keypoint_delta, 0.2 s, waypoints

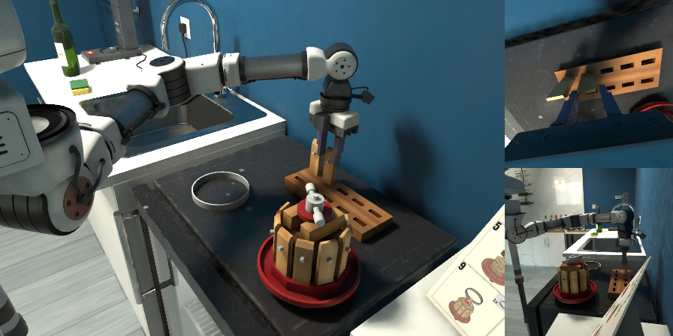R 181 457 775, 0 100 0, 57 0 -82, 39. Base. Camera 568, 0 54 84, 100 0 0

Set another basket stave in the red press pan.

R500500500511500483487500518 B500499500
